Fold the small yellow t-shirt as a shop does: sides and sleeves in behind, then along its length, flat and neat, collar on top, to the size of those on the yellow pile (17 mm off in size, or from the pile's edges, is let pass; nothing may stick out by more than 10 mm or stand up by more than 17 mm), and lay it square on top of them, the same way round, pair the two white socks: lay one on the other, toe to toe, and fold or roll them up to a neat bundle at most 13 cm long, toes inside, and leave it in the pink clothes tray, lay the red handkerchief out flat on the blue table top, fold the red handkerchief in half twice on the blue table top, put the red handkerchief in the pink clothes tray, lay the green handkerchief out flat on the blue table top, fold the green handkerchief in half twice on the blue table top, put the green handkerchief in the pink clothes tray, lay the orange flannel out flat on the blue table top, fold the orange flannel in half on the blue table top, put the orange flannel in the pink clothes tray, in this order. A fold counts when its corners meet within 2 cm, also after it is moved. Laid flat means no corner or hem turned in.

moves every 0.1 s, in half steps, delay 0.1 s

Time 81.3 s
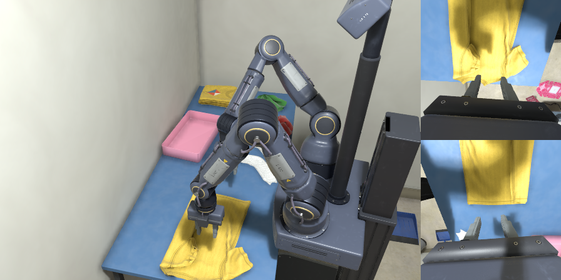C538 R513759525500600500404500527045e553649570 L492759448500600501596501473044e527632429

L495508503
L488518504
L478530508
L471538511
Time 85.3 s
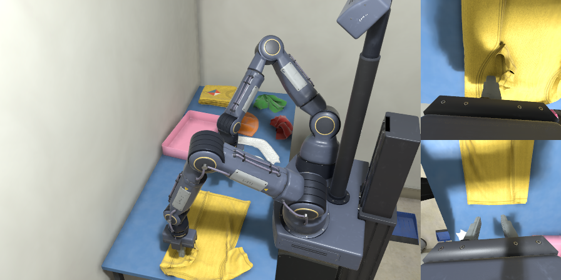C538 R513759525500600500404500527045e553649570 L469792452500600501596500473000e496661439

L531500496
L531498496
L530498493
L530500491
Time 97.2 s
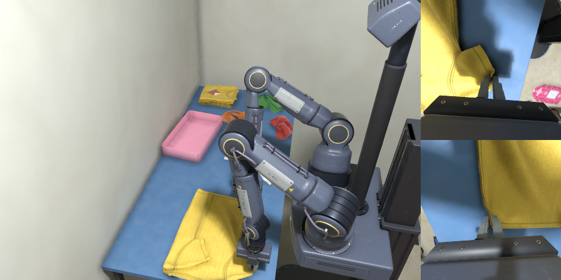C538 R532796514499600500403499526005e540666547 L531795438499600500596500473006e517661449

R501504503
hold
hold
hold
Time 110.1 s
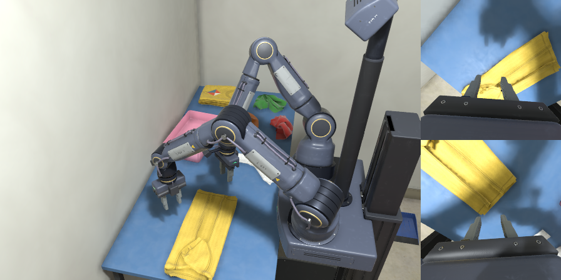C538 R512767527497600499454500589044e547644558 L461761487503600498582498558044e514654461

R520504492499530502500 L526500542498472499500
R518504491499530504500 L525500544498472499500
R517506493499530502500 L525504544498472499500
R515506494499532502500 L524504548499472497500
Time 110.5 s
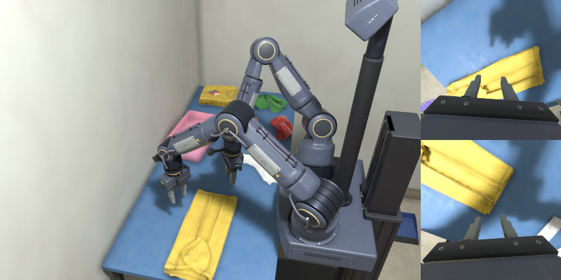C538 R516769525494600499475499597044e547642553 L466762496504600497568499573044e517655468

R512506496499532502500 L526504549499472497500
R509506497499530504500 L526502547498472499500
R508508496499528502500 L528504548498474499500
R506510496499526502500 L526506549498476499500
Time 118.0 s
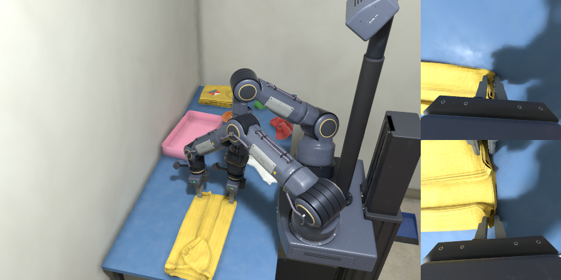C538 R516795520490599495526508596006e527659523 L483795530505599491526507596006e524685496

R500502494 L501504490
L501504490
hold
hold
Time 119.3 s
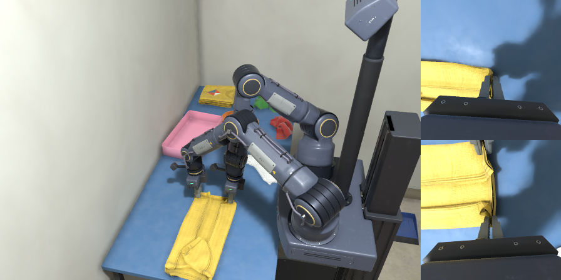C538 R515789514492600500527502596006e532653522 L481789523507600496526502597005e522676490

R494458468 L492458468
R492458468503500499500 L491458465
R493458466 L491458463
R493460464 L493460464
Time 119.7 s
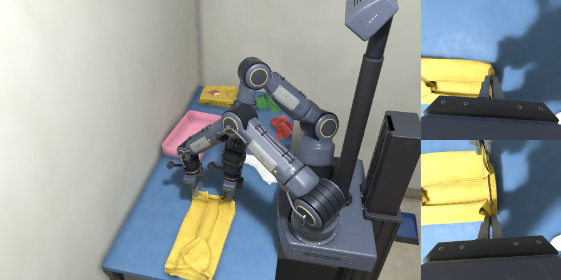C538 R513780508493600503527499596006e536648525 L479780516508600498526500596005e521668484

R493462464 L493460466
R491462463 L493460466502500501500
R491462463502500501500 L491462463503500499500
R491462463504500499500 L492462461503500499500
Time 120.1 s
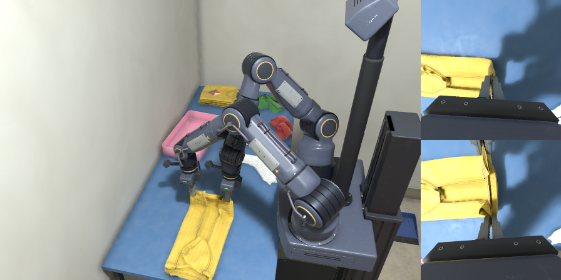C538 R511772500493600503527499596006e540644525 L477772509508600499526499597005e521660478

R490462461 L492462461504500499500
R492464461504500499500 L492462461504500499500
R493468459505500497500e503500492 L490466461505500497500
R491470459505500497500e498504489 L491470459505500497500
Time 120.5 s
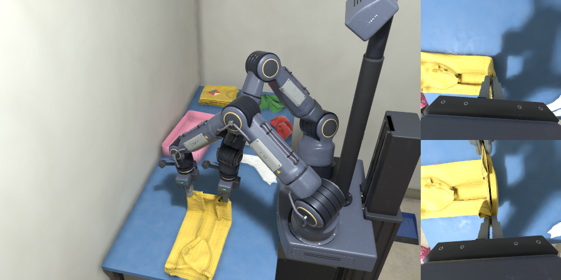C538 R509764492494600507527495596006e542642523 L475764501509600502526496596005e520654470

R489472458507500498500 L491472459507500498500
R489472456507500498500 L489472456507500498500
R491474453509500499500 L491474453507500498500
R488478454509500499500 L491476453507500498500
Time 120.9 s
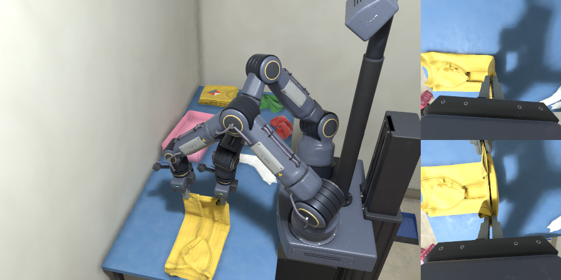C538 R506758482495599512527490596006e542643518 L472759492510599507526490596005e519649460

R490486454509500499500 L488482454509500499500
R490492454507500498500 L488490454509500497500
R489500452509500497500 L488500454509500497500
R488506454509500497500 L490506454509500497500
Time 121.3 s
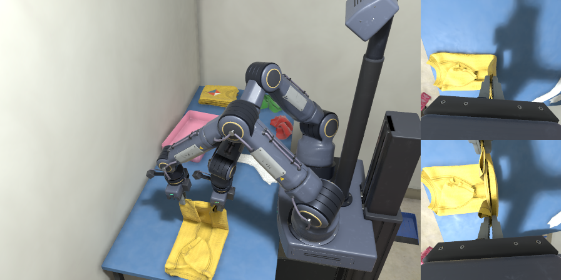C538 R503757473497598518526483595005e540647509 L469757482512598514526483595005e517647450

R489512452509500499500 L489512452509500499500
R489516452509500499500 L489516452509500499495
R490520454509500499500 L489518456509500499500
R491520459507500498500 L491520459507500498500
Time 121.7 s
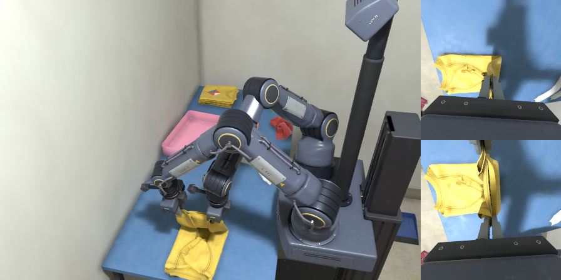C538 R500760462499597525526476593005e538655498 L467760471514597521526477594004e513649441

R490524461504500499500 L491524459505500497500
R492528461504500499500 L492528461505500497500
R492532461504500499500 L491532463504500499500e479524480
R491534463 L491534463504500499500e479526482
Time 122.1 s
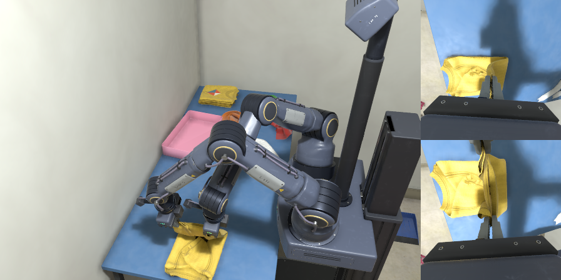C538 R498766453500596529526472592005e536665489 L464766463515596524525473593004e509653436

R493536466502498501500 L491534463
R493536466503498499500 L493534466502500501500
R493536464 L493536466502500501500
R493536466 L493536466
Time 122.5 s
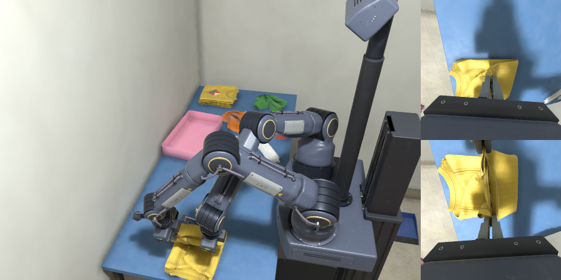C538 R496774446501595531525470592005e535676481 L462774455515595526525471592004e504659432

R492538468 L493536466
R492538468 L494538466
R493538466499500502500 L493536466
R493536466 L493536466
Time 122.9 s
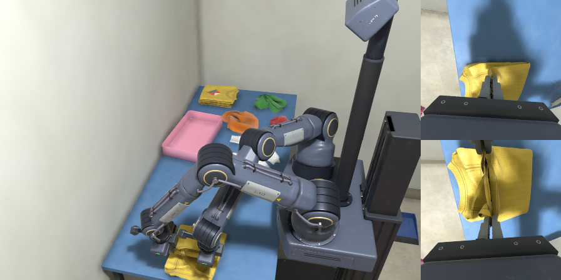C538 R493783438500595531525470592005e535689475 L460783447515595526525471592004e501666427

R494534468 L492532468
R493530470 L493530470
R495524477 L495522477
R499516485 L499516485
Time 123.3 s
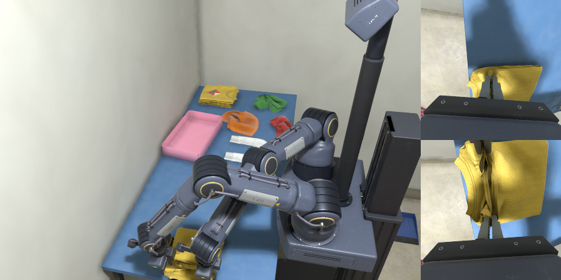C538 R492789432500595531525470592005e537704471 L458789441515595526525471592004e498672424

R500506494 L500506494
hold
hold
hold
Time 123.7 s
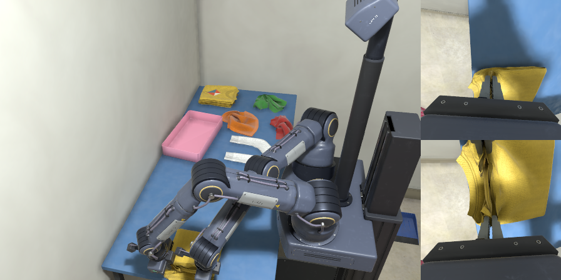C538 R491790431500595531525470592005e538708470 L458790440515595526525471592004e498673423

hold
R503498503
R504498506 L501498503
hold
hold
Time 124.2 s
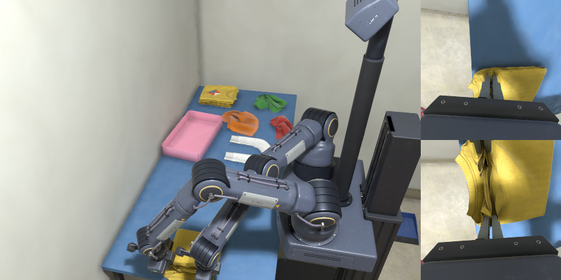C538 R491790431500595531525470592005e538706470 L458790440515595526525471592004e498673424

hold
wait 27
Re495510503
Re488514511
hold
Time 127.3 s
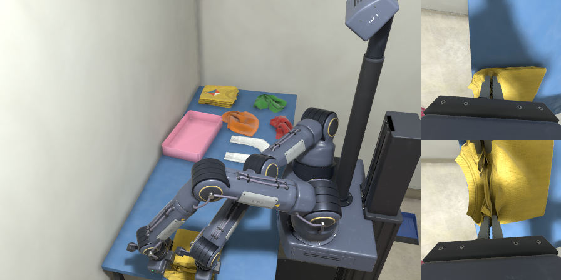C538 R491790431500595531525470592005e537707471 L458790440515595526525471592004e497672424

Re487516513
Re485518514
Re487520513
Re490518509
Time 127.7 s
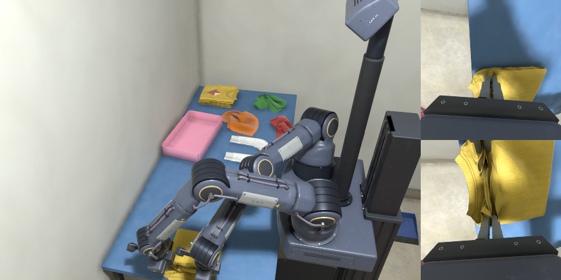C538 R491791431500595531525470592005e534710474 L458790440515595526525471592004e498673424

Re493518508
Re494522506
Re496522507
hold
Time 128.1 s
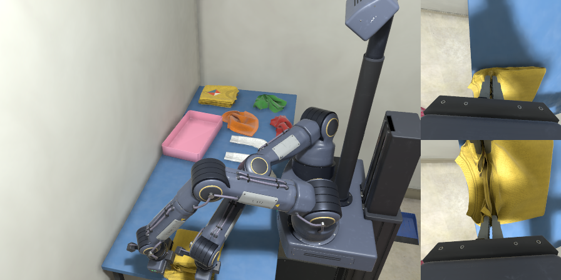C538 R492790431500595531525470592005e533714477 L458790440515595526525471592004e497673424

Re496522505
hold
Re499526504
hold
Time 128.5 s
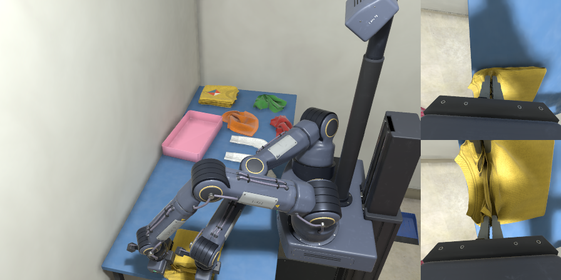C538 R491790431500595531525470592005e532717478 L458790440515595526525471592004e498673424

Re502524501
Re504526499
hold
R502498501 L502498501
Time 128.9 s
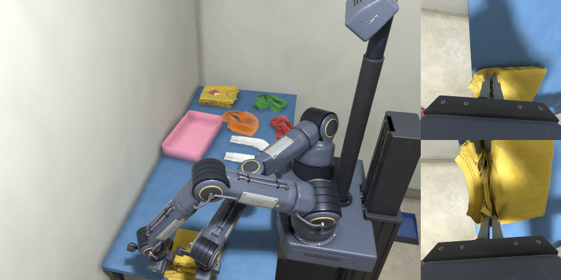C538 R492790431500595531525470592005e532722479 L458790440515595526525471592004e498673424

R501498498
R501498496 L501498496
R502498494 L500498494
R502498494 L500498494
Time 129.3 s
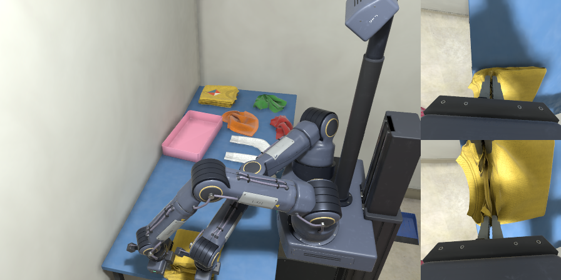C538 R491790430500595531525470592005e534721476 L457790439515595526525471592004e498673423

R500496494 L500498494
R499496496 L500498494
R503496497 L500498494
R504498499 L501498496
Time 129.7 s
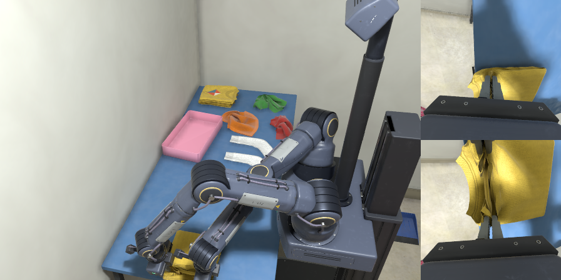C538 R491790428500595531525470592005e539720471 L457790438515595526525471592004e498673422

R502498501 L501498498
hold
hold
hold
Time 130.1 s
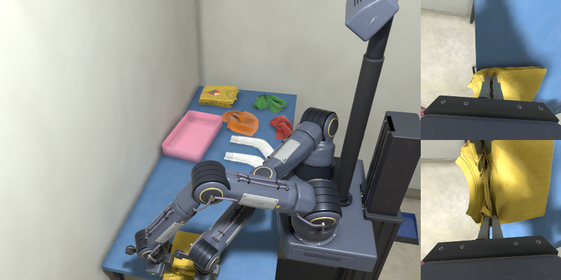C538 R491790428500595530525471592005e541720469 L457790437515595526525471592004e498673422

hold
R504498501500500500523 L502496501500500500524
R504496501
hold
R503496503
hold
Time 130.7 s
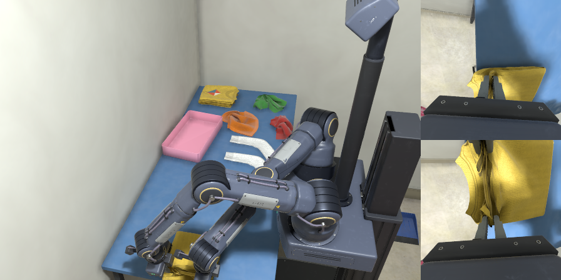C538 R491790428500595530525471592028e542720468 L457790437515595526525471592023e498673422

hold
hold
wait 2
R503488499496500501500e467504529 L501486498497500501500
R501474496491500501500e441500556 L500472494495500503500
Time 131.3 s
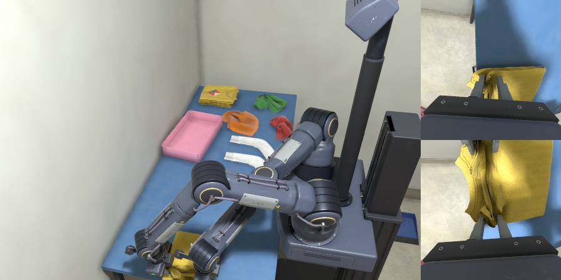C538 R491789427500596529525472593028e539720471 L457788436515596525525472593028e498672422

R497454497486502504500e433490573 L498456489491500503500
R501450498484500505503e440480571 L499450485489500502504
R503450499484500505500e452472560 L500450487489500502500
R504454501486500504506e466474552 L500454494489500502507
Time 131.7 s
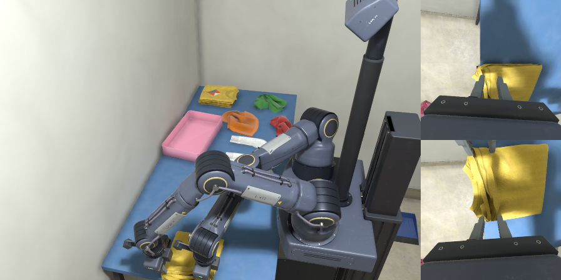C538 R490780427497598519526482595028e526716486 L456780434513597519526478594028e501665425

R506458508489500502500e470472545 L501456496489500502500
R507462517491500501503e473470544 L502460501491500501504
R510462527494500500500e474466552 L503462503491500501500
R512464534496500501503e476466557 L503464503493500502503
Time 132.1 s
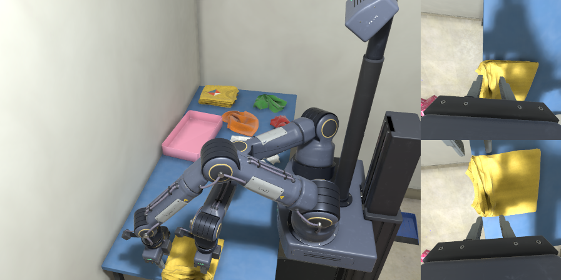C538 R491772430495599512527489596038e520710496 L456771434512599512526486596037e505658429

R515466543496500501500 L504468506493502502500
R516468552495500503503 L504468508492500504503
R517474561493500502500 L504474512491500503500
R519474568494500500503 L506474515491500501503
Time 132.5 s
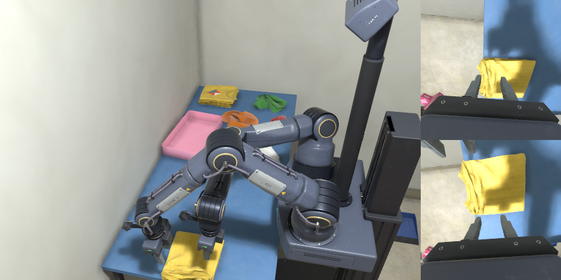C538 R494765440494599508527494596044e515705512 L456765435510599506526491596043e509653432

R523476575496500501500e485500588 L507476517493500502500
R524482578496500501500 L509482518493500502503
R526486580496500501500 L509486522493500502500
R523490577496500501504e501502585 L508490526493500502500
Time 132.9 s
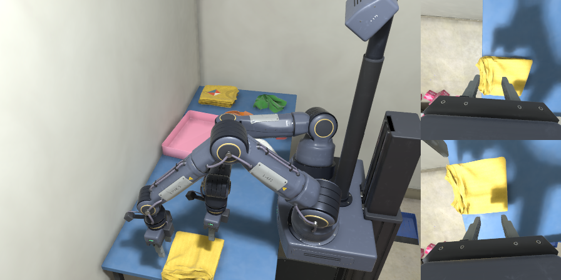C538 R499761456493600504527498596047e513704531 L458762439509600501526497596049e511650437

R519494561 L506494519495500503500
R514498547498500499500 L506498515496500501500
R509498524 L506498508
hold
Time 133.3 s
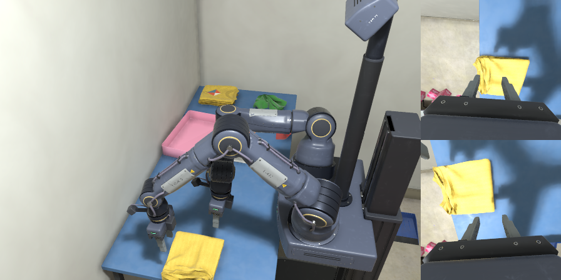C538 R501761466493600502526500596051e514705543 L458761442508600498526500596049e512650440

hold
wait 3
R502500501
hold
hold
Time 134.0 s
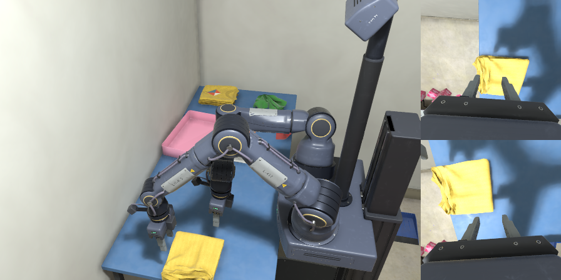C538 R502761466493600503527499596051e514705542 L459761442508600498526500596049e512650440

hold
R499498515 L511498499499500502500
R494500532498500499500 L520498496
R489500551499500497500e509508549 L532498494501500504500
R483502564497500495500e513514555 L541498491503500505500
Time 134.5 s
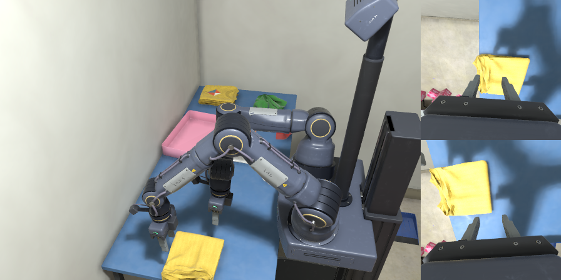C538 R500761471493600502526500596051e515705548 L461761441507600498526500596049e514647439

R475504568498500493500e515512556 L549498487502500507500
R468506563498500493500e515508549 L551498486502500507500
R461510552498500493500e513508538 L555498487502500507500
R456510538497500495500e508510520 L555498487500500506500e530474493
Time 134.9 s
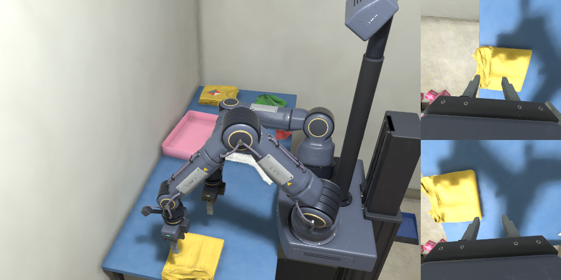C538 R494762484498600500526500596051e518707559 L471761439502600500526500596049e521641436

R440512526495500496500e504516508 L562504491497500508500
R430518519491500495500 L570512498495500509500
R425526515489500494500 L577522509492502510500
R428526512489500496500 L573526520492502510500
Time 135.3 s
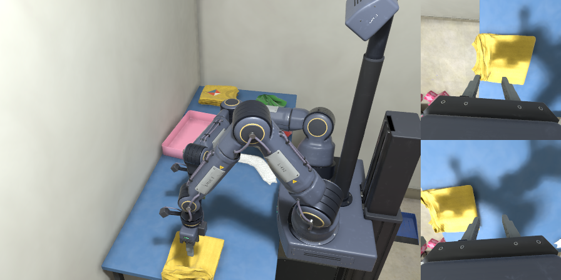C538 R481766489503600496527504596051e519710559 L484763437496600497526504596049e527636438

R446526503490500499500e498524487 L557530532493500508500
R468526495492500499500e497526484 L538530538494500506500
R484526484e494520479 L527530545
R491524476498500499500e494512475 L521530551
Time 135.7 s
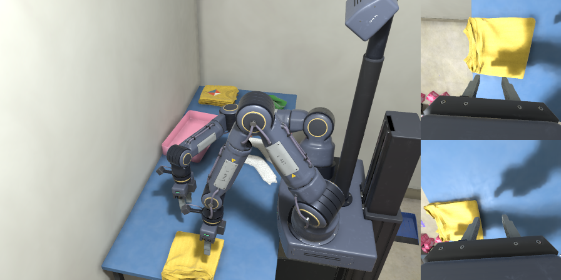C538 R471772490505599489527510596051e518715556 L495770444490599493527510596049e528638451

R494524466e493516466 L517530556500500500500
R492524461 L517530563
R489524456 L519530563
R491520459 L518528559
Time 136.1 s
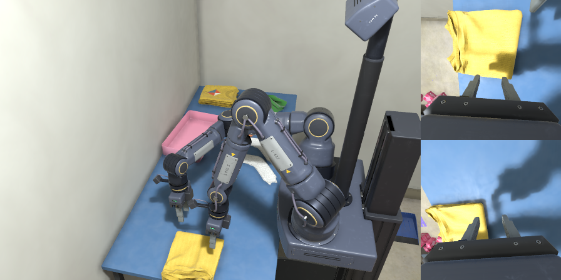C538 R469778483506599488527510596051e516717548 L499776457490599492527510596049e527643463

R494516462 L517524550
R494510473 L511516535
R497504484 L506508519
hold
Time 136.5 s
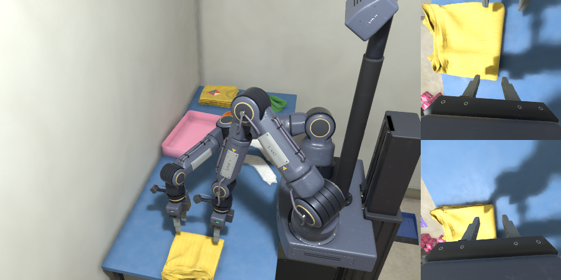C538 R467781476506599488527510596051e515718541 L501781466490599492527510596049e528647471

L502498501
hold
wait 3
L501500498
hold
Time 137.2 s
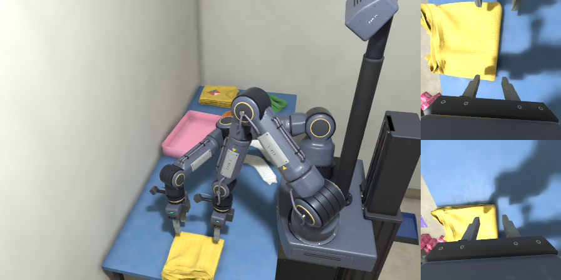C538 R467781475506599488527510596051e515718541 L501781466490599493527510596049e528647471

R502500501
hold
hold
R502502501 L502504501
R503508499 L502508501
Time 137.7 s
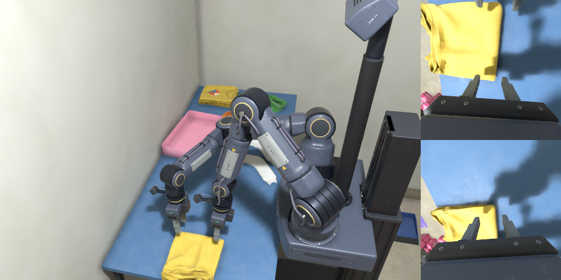C538 R467781475506599488527510596051e515718541 L501781466490599493527510596049e527647471

R502518501 L502516501
R502522501 L502522501
R502524501e503520497 L502526501
R504526501 L502528501
